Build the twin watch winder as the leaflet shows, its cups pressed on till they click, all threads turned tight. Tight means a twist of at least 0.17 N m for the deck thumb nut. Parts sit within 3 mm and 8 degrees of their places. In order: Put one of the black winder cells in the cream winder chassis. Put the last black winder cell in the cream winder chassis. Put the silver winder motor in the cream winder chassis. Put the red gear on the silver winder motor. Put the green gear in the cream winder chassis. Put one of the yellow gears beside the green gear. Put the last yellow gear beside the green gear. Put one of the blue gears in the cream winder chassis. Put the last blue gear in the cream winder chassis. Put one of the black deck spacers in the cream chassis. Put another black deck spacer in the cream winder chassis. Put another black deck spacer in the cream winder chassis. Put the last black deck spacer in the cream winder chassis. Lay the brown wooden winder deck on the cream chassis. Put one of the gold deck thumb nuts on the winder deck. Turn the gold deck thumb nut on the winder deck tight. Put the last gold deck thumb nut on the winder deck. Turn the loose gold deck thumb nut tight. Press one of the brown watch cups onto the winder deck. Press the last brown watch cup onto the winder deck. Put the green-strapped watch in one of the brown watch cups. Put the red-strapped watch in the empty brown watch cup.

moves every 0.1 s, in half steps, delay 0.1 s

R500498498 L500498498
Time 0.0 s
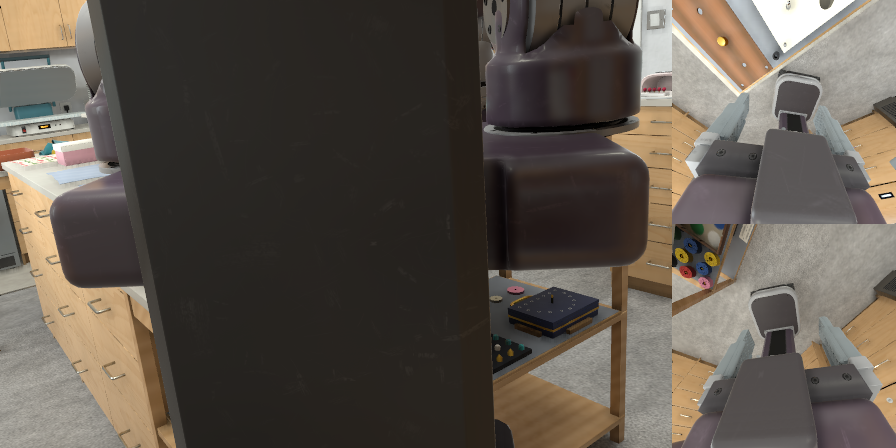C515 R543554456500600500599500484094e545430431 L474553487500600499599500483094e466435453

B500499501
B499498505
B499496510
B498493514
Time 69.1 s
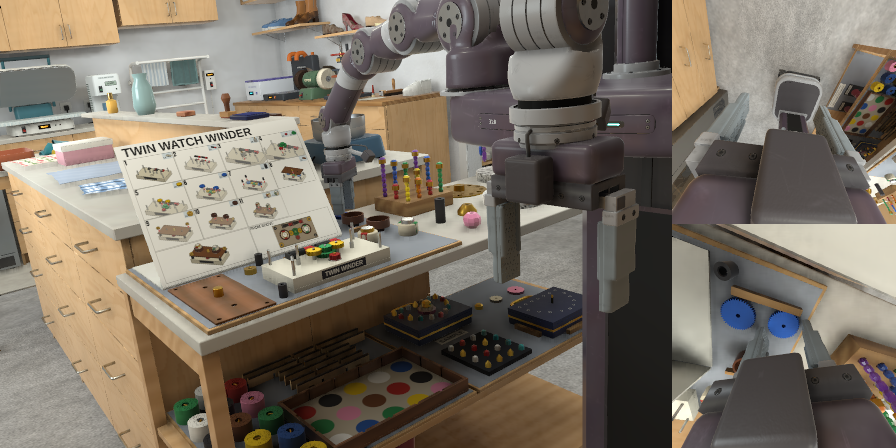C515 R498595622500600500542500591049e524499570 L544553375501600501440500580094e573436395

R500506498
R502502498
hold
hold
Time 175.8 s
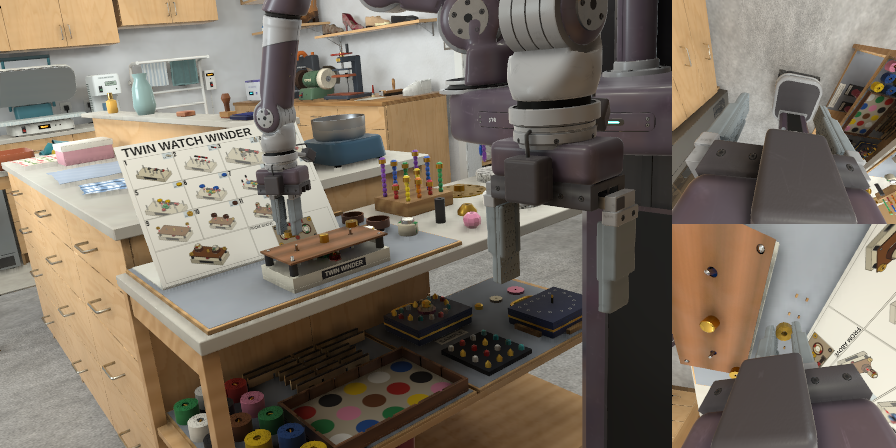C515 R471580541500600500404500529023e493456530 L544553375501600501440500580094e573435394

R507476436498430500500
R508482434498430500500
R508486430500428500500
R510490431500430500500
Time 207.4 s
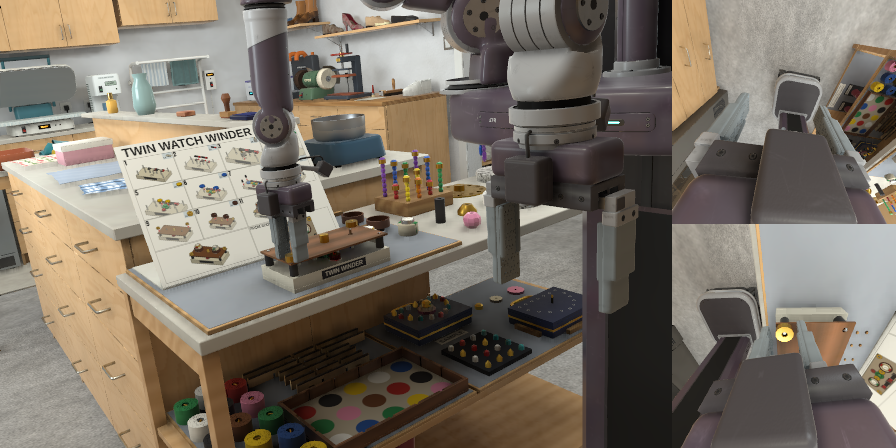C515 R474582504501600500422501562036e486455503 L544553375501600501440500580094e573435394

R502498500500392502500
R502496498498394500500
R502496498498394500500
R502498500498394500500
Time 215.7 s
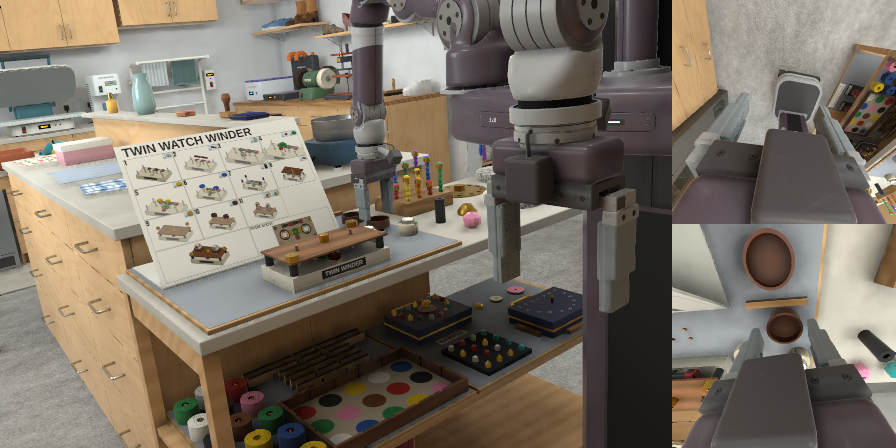C515 R516589586500600500575500566064e525464568 L544553375501600501440500580094e573435394

R502520498
R502514498
R500506500
hold
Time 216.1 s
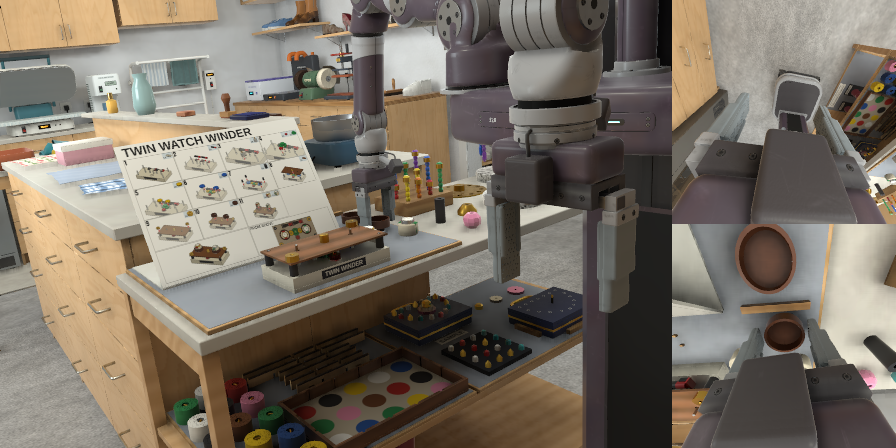C515 R516593586500600500575500566064e525468569 L544553375501600501440500580094e573435394

R502500498
R502498498500500498460
R502498498500500498460
R500498498500500500460
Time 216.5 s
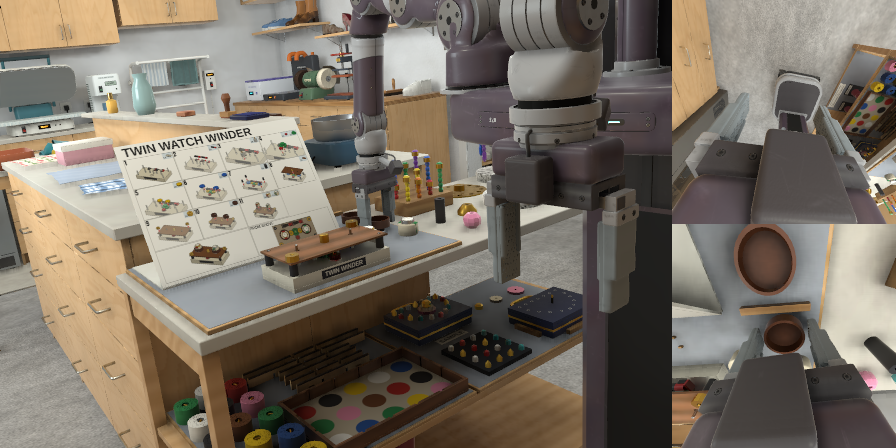C515 R516594586500600500575500566053e525468569 L544553375501600501440500580094e573435394

R500498498500500502490
R502498498500500500490
R502498498500500500490
hold
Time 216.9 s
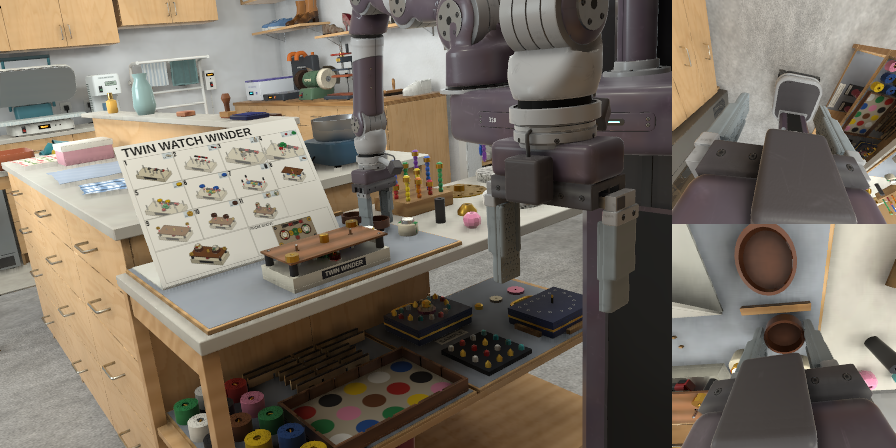C515 R516594586500600500575500566053e525468569 L544553375501600501440500580094e573435394

hold
hold
hold
R502486500
R500472498
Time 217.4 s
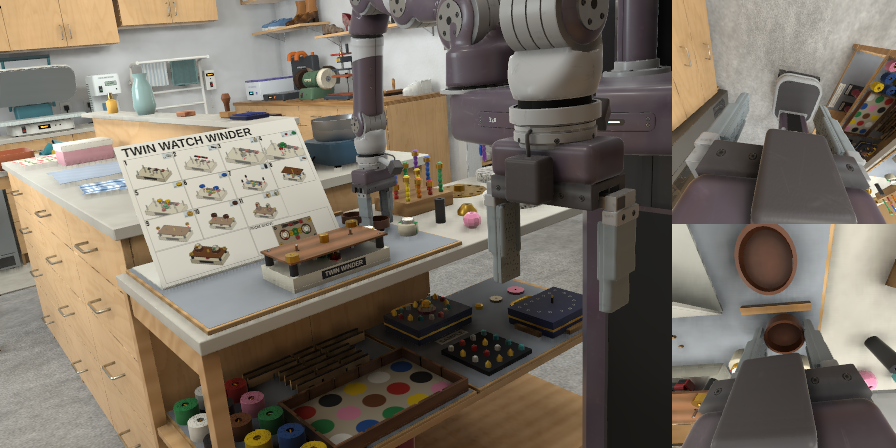C515 R516593586500600500575500566053e525468569 L544553375501600501440500580094e573435394

R499454490
R497442479
R488440460
R482446441
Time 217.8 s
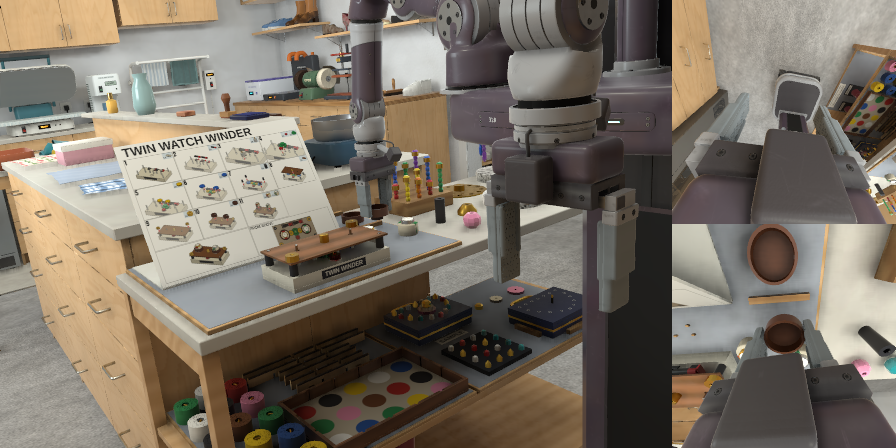C515 R515583582500600500575500566053e524456563 L544553375501600500440500580094e573435394

R478460428
R475470422
R474478417
R474484417
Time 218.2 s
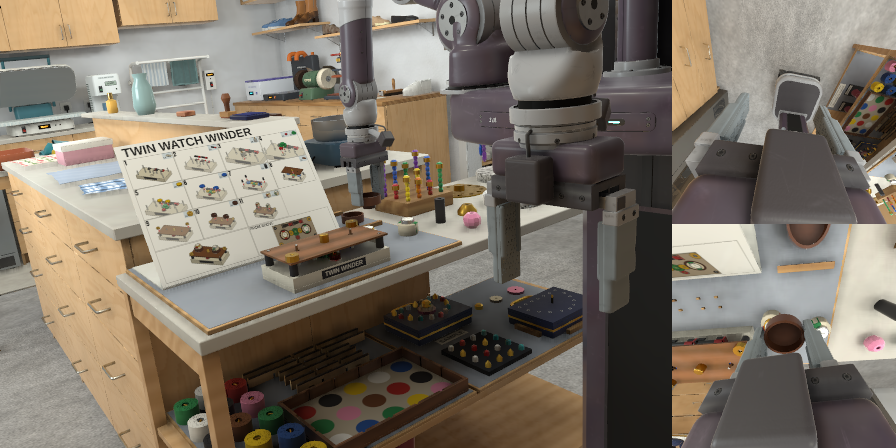C515 R510575567500600500575500566053e517448554 L544553375501600500440500580094e573435394

R474488415
R474492415
R475496420
R477500424
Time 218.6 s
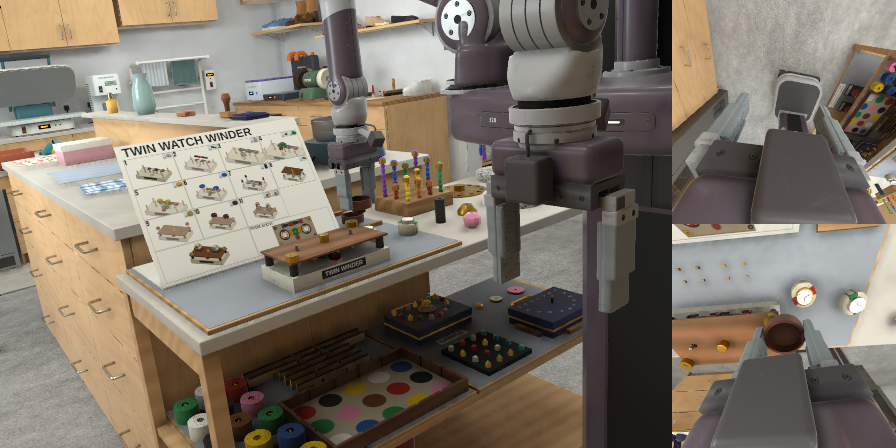C515 R504573548500600500575499566053e508445542 L544553375501600500440500580094e573435394

R481504439
R486508458
R495506479
hold
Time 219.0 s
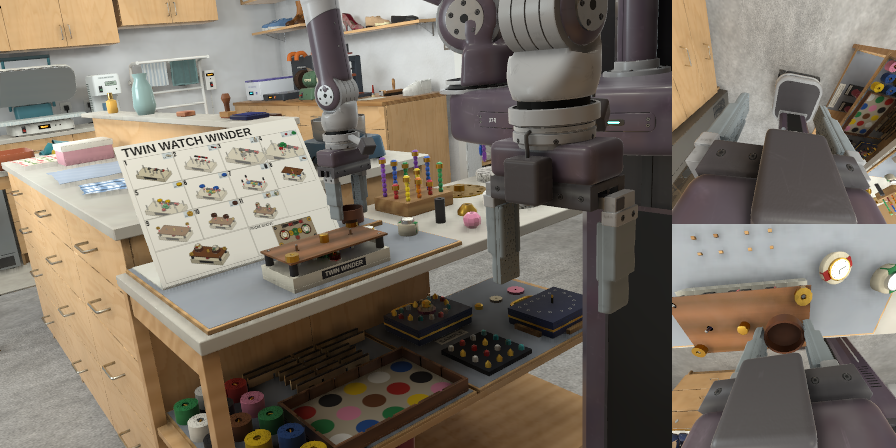C515 R500574536500600500575500566053e502447535 L544553375501600501440500580094e573435394

hold
hold
hold
hold
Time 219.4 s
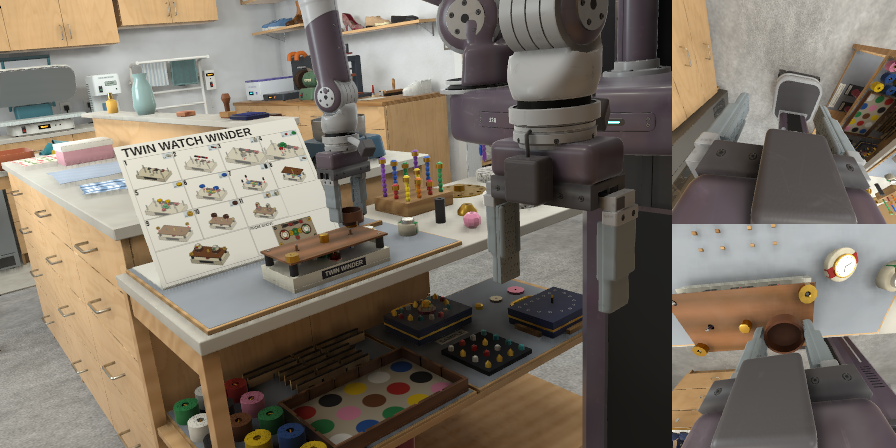C515 R500574536500600500575500566053e502447536 L544553375501600501440500580094e573435394

R500500498
R501502496
R502508498
R502512498
R502514498
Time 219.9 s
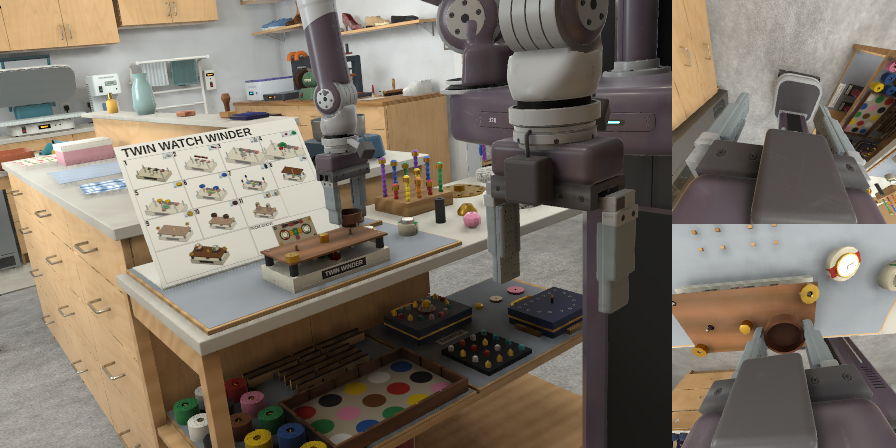C515 R500576536500600500575500566053e500449536 L544553375501600501440500580094e573435394

R502512500
R502516498
R502520498
R502522498
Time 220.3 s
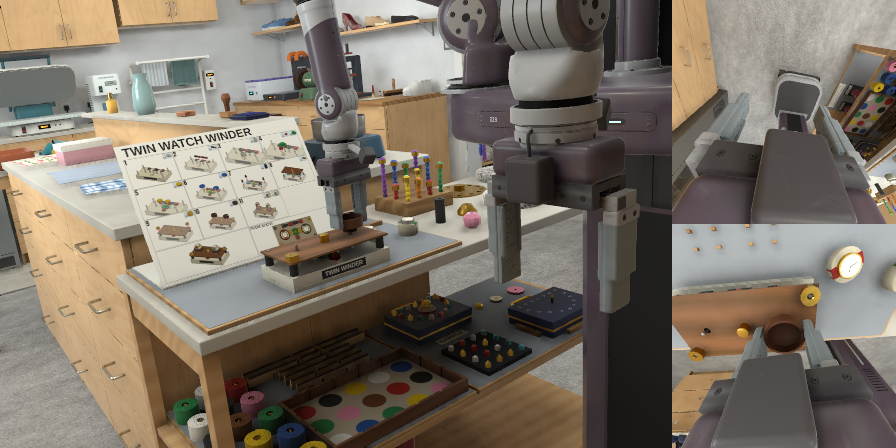C515 R500578536500600500575500566053e499451536 L544553375501600501440500580094e573435394

R500526498
hold
R502516498
R502506498
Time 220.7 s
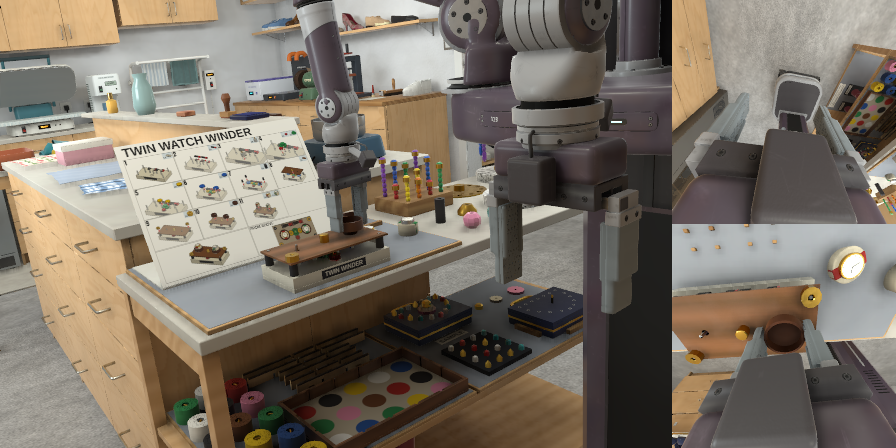C515 R500579536500600501575500566053e499452537 L544553375501600501440500580094e573436394

R502496498
R502494498
hold
hold
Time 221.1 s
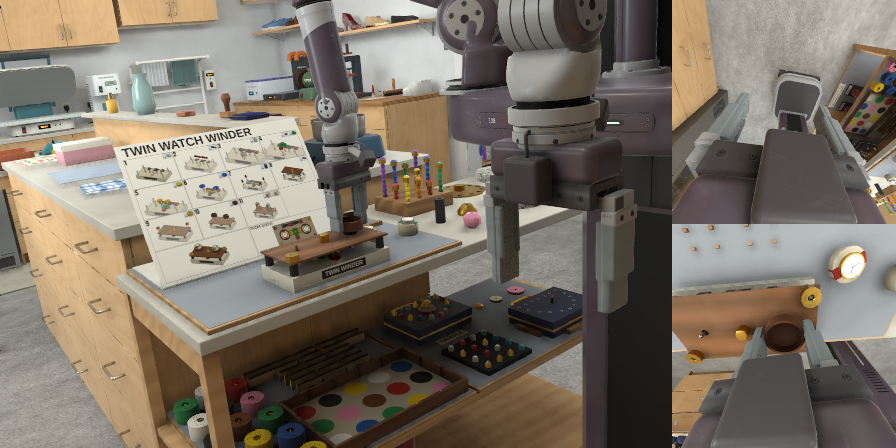C515 R500579536500600500575500566053e499451536 L544553375501600500440500580094e573436394

hold
R500494498500500500510
R500494498500500500506
R502494498
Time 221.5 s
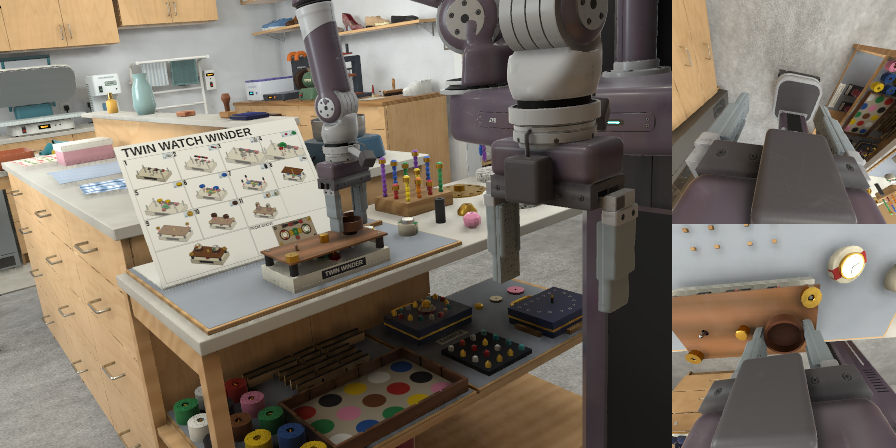C515 R500579536501600500575499566063e499451536 L544553375501600501440500580094e573435394

hold
R502496500
R502486500
R504476503
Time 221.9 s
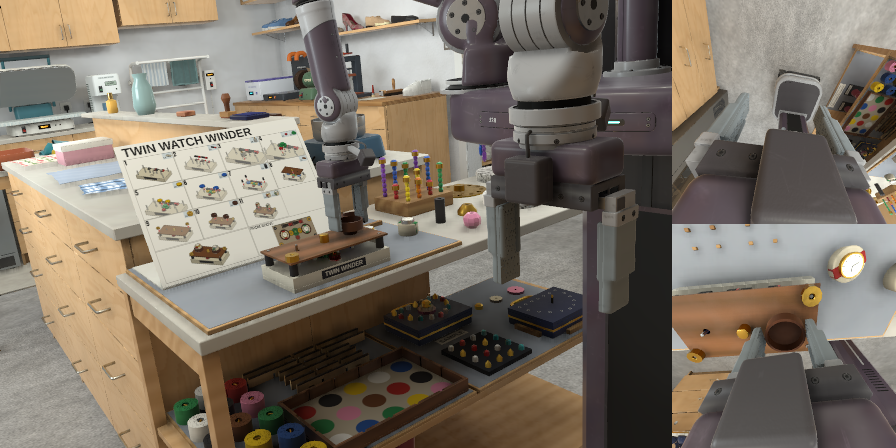C515 R500578536500600500575500566059e499451536 L544553375501600501440500580094e573435394

R506470515
R507468535500500500505
R509482562
R510498582
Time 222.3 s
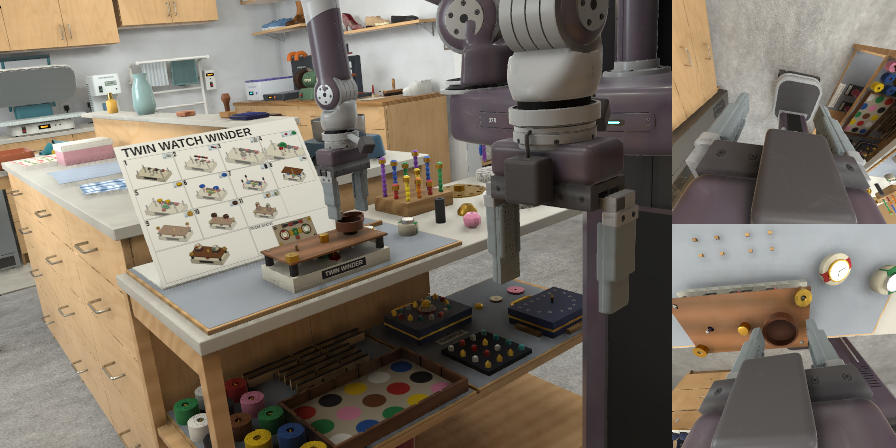C515 R501572542500600500575500566064e506445540 L544553375501600501440500580094e573435394

R513506591
R513510593
R513512593502500500500
R511512593
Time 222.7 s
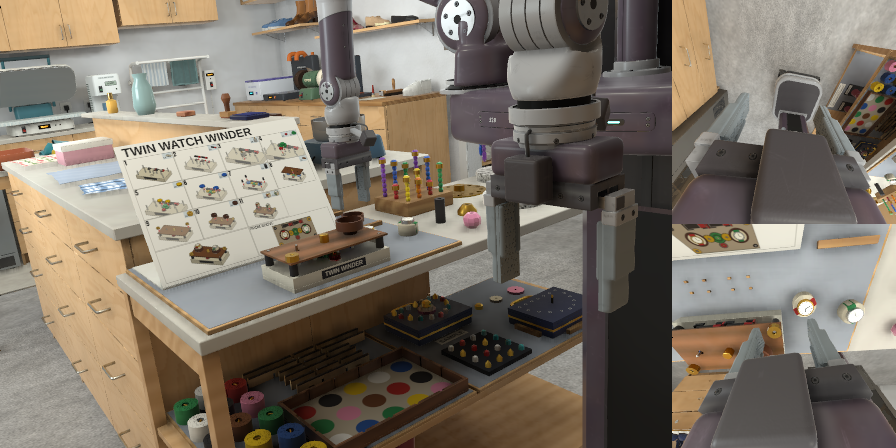C515 R503573559501600499575500566064e512447549 L544553375501600501440500580094e573435394

R511512591
R509516592
R507520592
R505522590
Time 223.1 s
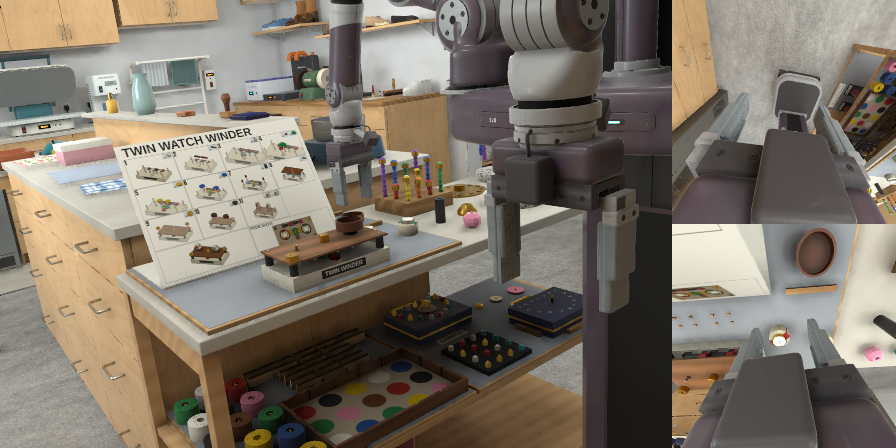C515 R505577582500600500575500566064e520456561 L544553375501600501440500580094e573435394

R500526583
R495530574
R489532551
R484528526502502500500
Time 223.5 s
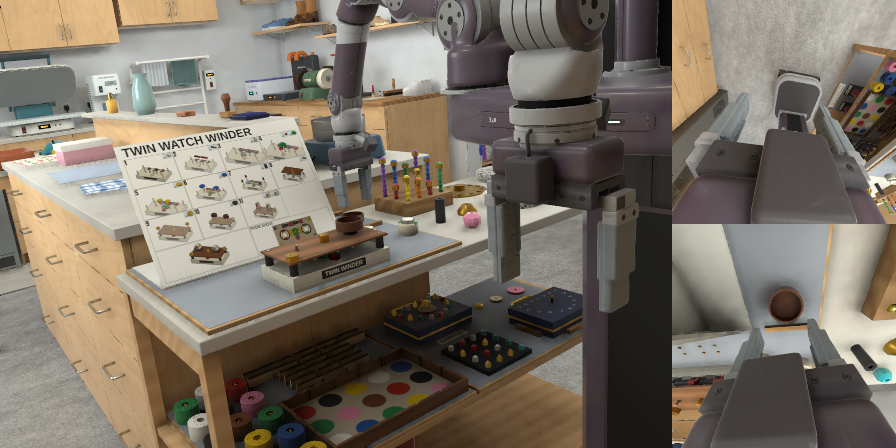C515 R505583598500600500575500566064e522465566 L544553375501600501440500580094e573435394

R489516508
hold
hold
hold
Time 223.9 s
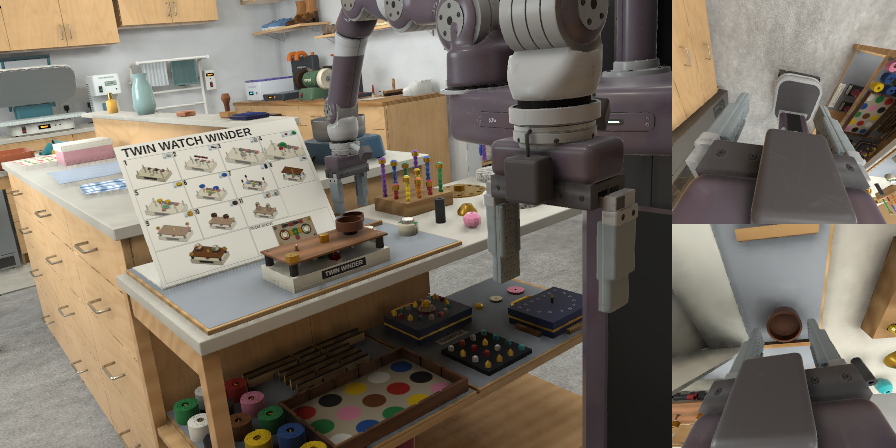C515 R502587601501600500576500566064e521471567 L544553375501600501440500580094e573435394

R502506500
R502514500500500502500
R502518498
R500518498
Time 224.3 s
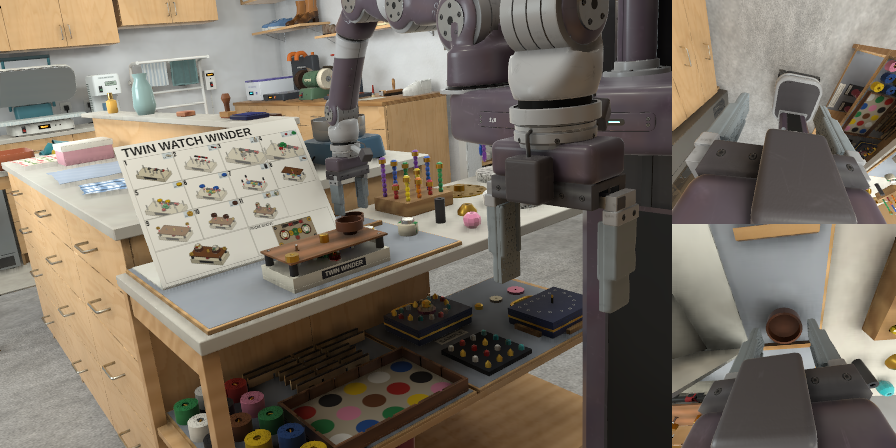C515 R502588601500600500576500566064e521472568 L544553375501600501440500580094e573435394

R500516498
R502516498
R502512500
R502506500
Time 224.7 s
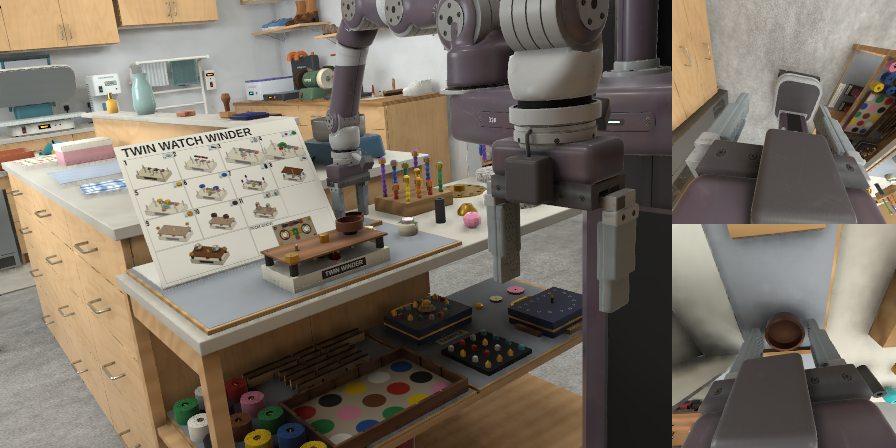C515 R502593601500600500575500566064e521476568 L544553375501600501440500580094e573435394

hold
hold
R500498498500498500460
R500498498500498500460
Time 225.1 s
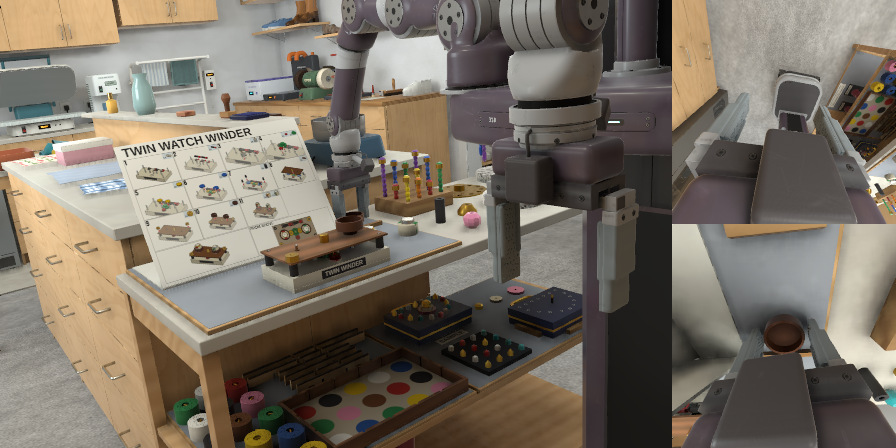C515 R502594601500600500575500566064e521477569 L544553375501600501440500580094e573435394

R502498498500500500460
R502498500500502500490
R502498500500500500490
R502498498500500500490
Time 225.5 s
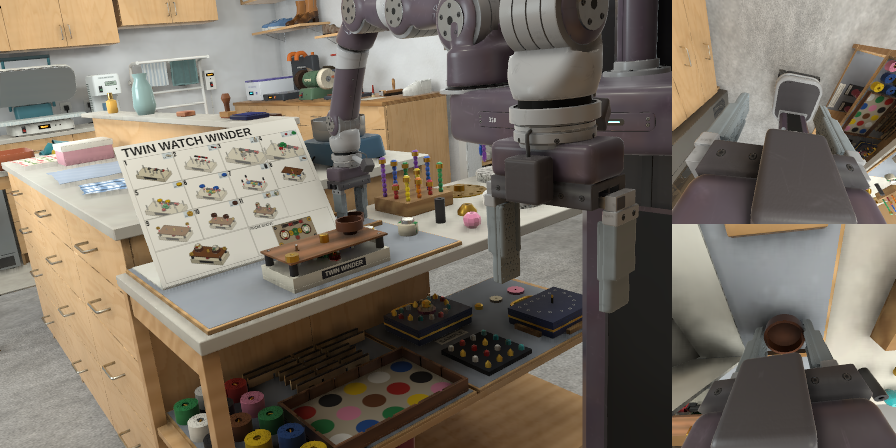C515 R502594601500600500575500566052e520477569 L544553375501600501440500580094e573435394

hold
hold
R500498500
hold
hold
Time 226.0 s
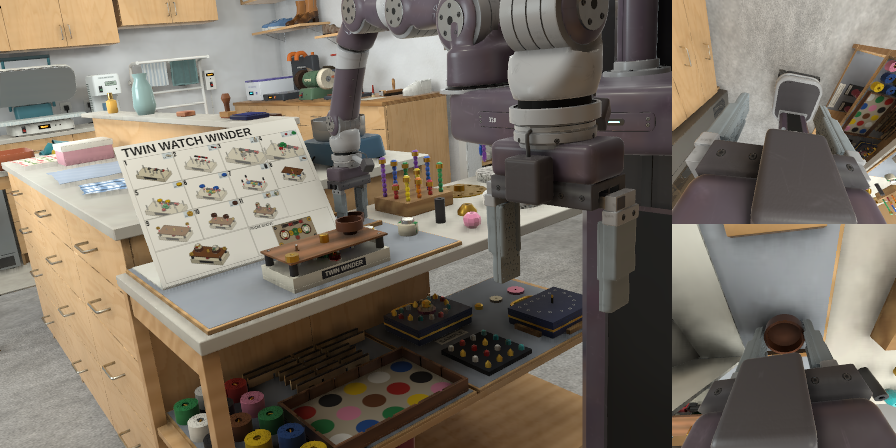C515 R502594601500600500575500566052e520477569 L544553375501600501440500580094e573435394

hold
R502486498
R502474498
R502464498
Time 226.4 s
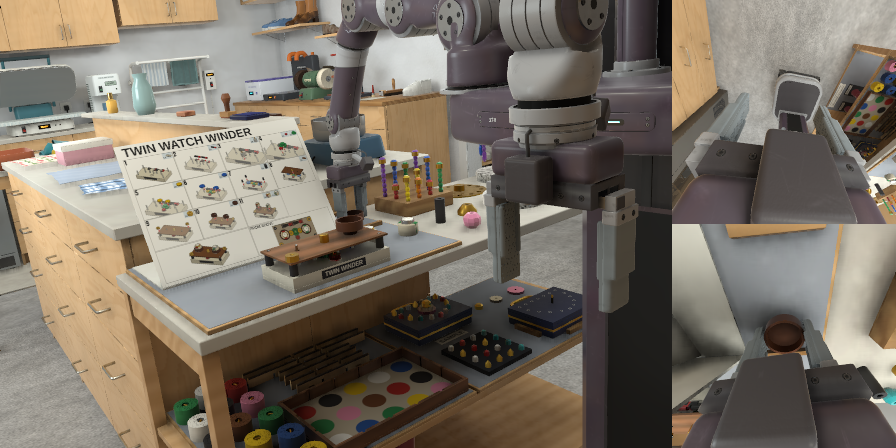C515 R502591601500600500575500566052e521474568 L544553375501600501440500580094e573435394

R502458498
R503450496
R501446492500500500500
R500450472
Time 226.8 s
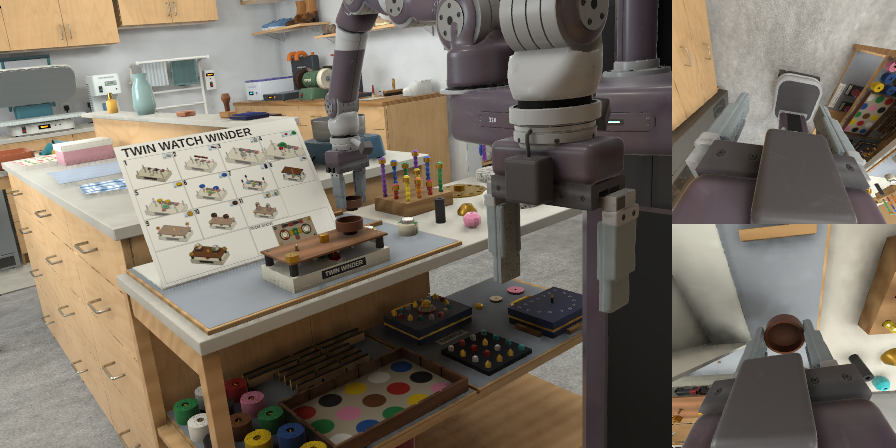C515 R503582601500600500575500566052e521468567 L544553375501600501440500580094e573436394

R502456448
R498464429
R496470415
R493476408
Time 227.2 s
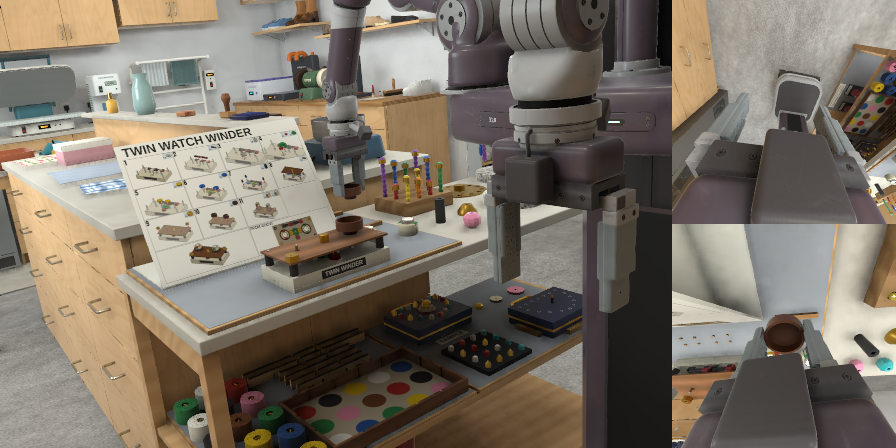C515 R502574589500600501575500566052e521456561 L544553375501600500440500580094e573435394

R489480407
R485484409
R483486409
R479488408
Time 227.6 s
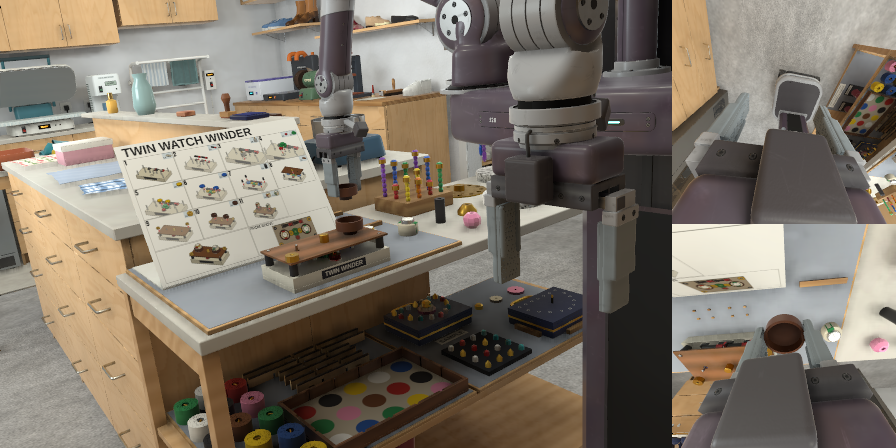C515 R498569567500600501575499566052e514445549 L544553375501600500440500580094e573435394

R475490407
R472492411
R468494413
R464498412
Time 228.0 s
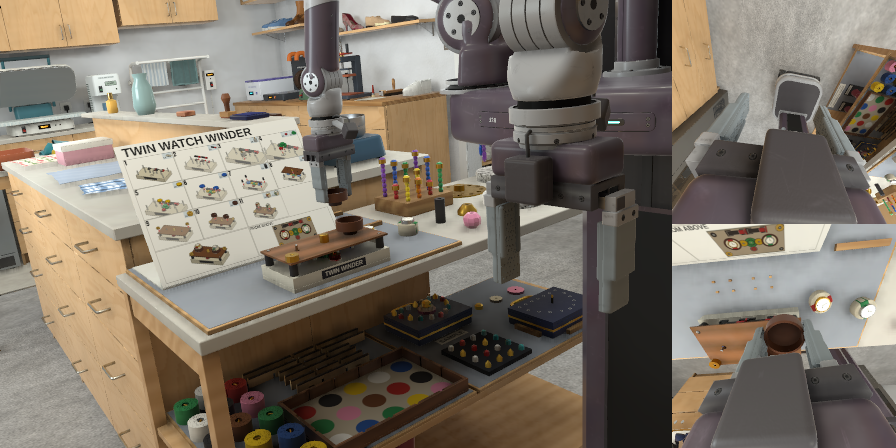C515 R492567547500600501575499566052e506442536 L544553375501600500440500580094e573435394

R462500414
R460502415
R456506417
R455512423
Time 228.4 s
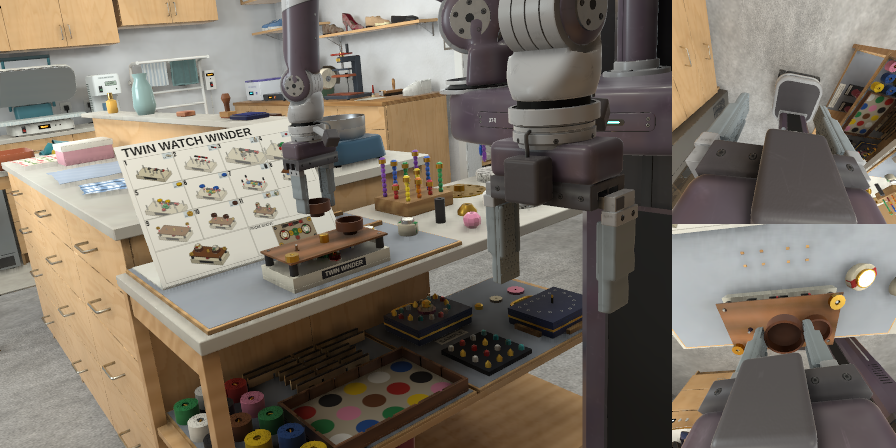C515 R484568531500600501575499566052e500442526 L544553375501600500440500580094e573435394

R457518433
R469524451
R482526471
R492516487
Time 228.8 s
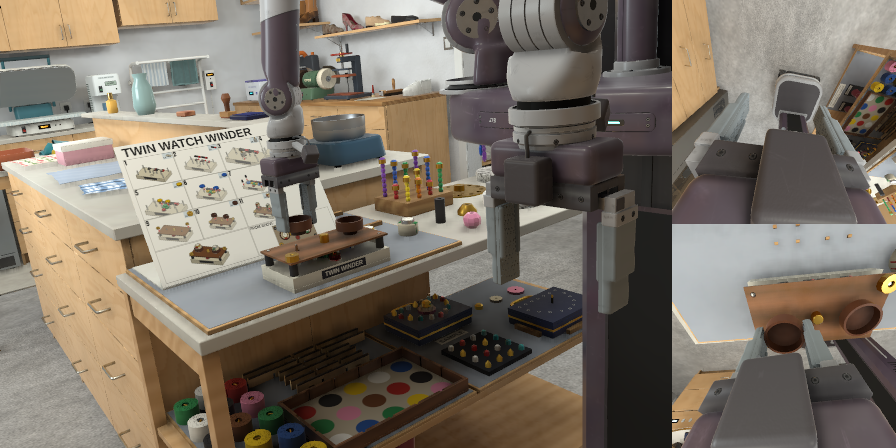C515 R475573518500600501575499566052e492448514 L544553375501600501440500580094e573435394

hold
hold
hold
hold
R502500502
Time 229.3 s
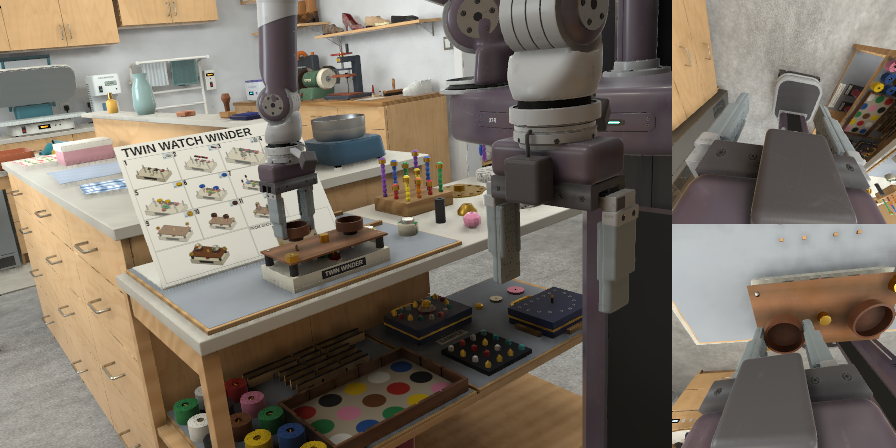C515 R475574518500600500575500566052e492448514 L544553375501600501440500580094e573435394

R501504504
R502508502
R502512500
R502514500
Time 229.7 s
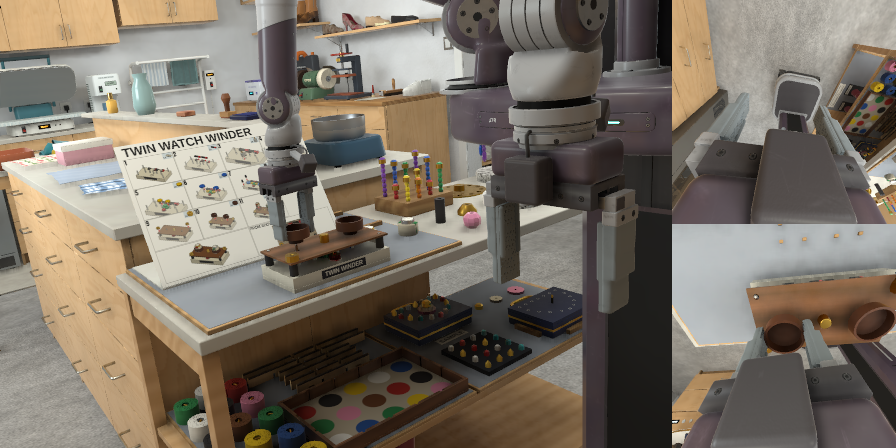C515 R475576518500600500575500566052e491450515 L544553375501600501440500580094e573435394

R502514500
R504516501
R504520501
R502522500
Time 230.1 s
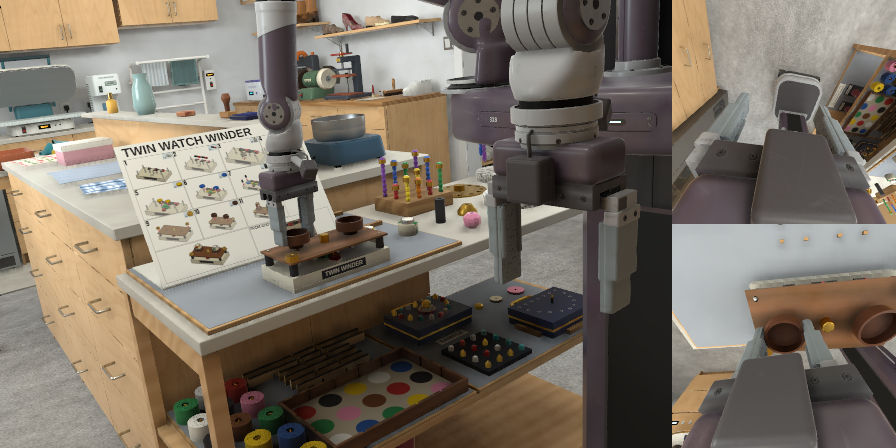C515 R475578518499600500575500566052e490452515 L544553375501600501440500580094e573435394

R502526500
hold
R504516501
R504506501
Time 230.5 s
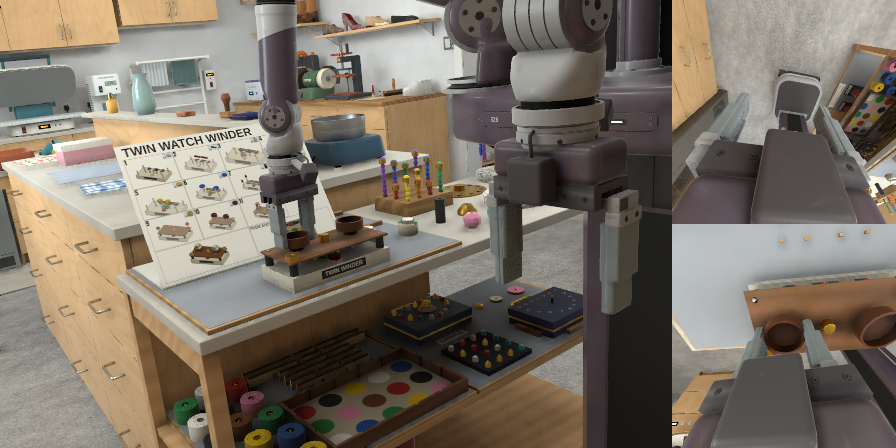C515 R475579518499600500575500566052e489453515 L544553375501600501440500580094e573436394

R504496501
R504492501
hold
hold
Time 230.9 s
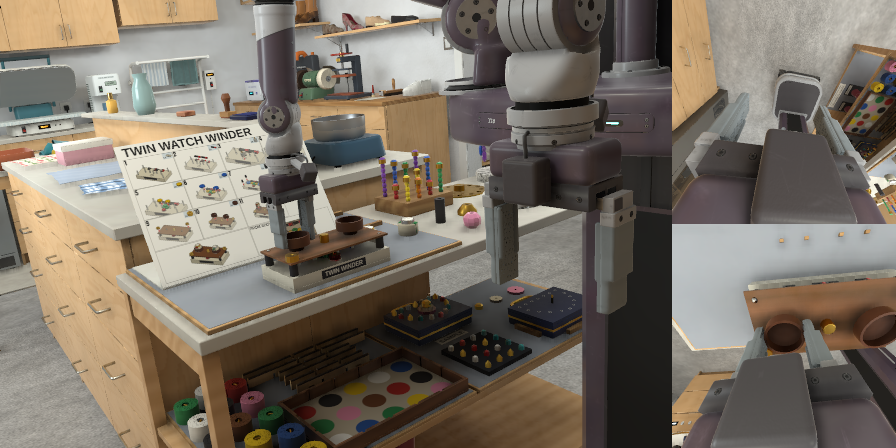C515 R475579518500600500575500566052e490453515 L544553375501600501440500580094e573435394

hold
R504492501500500500510
R504492501500500500507
R502494500
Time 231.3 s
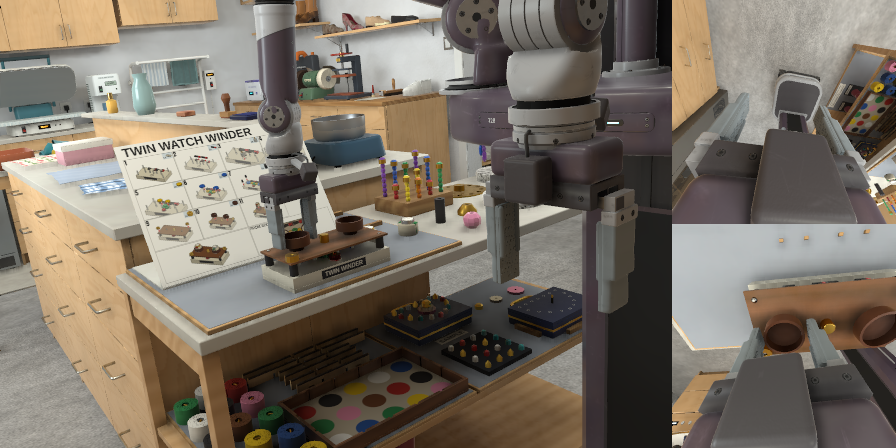C515 R475578518500600500575500566062e490452515 L544553375501600501440500580094e573435394

hold
R502498498
R502486498
R504474501
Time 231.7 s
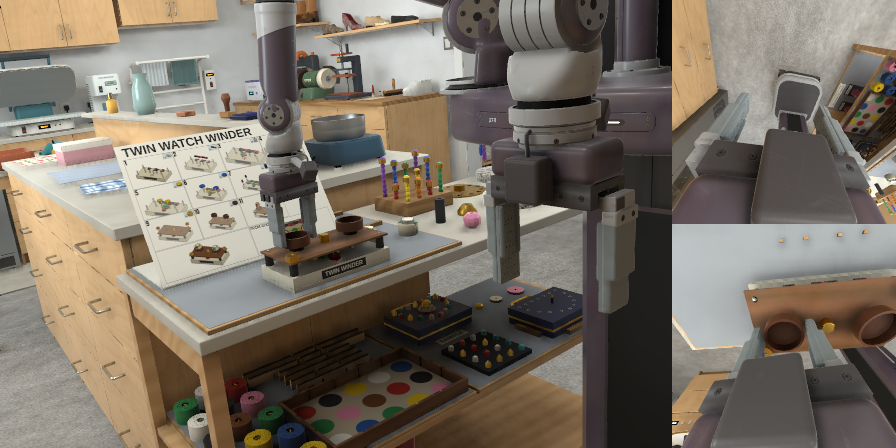C515 R475577518500600500575500566059e490451515 L544553375501600501440500580094e573435394

R515464510
R527462524500500500495
R548470545
R566484562
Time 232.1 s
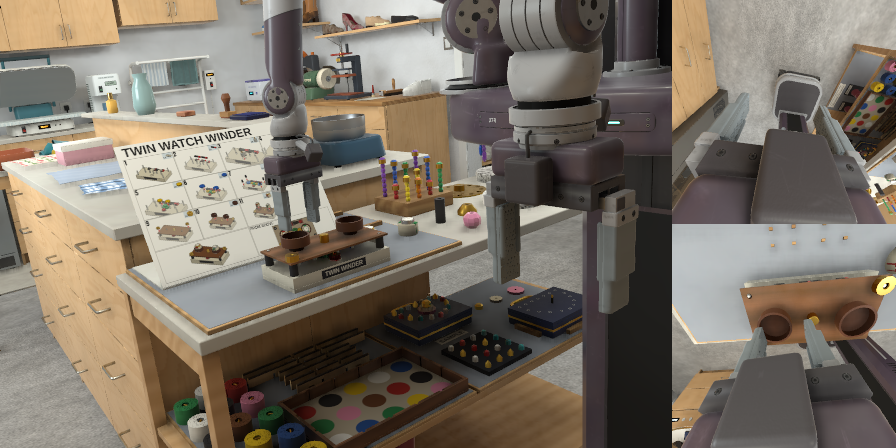C515 R479571522500600500575500566054e494446516 L544553375501600501440500580094e573435394

R573492569
R575496571
R575500571
R576502572
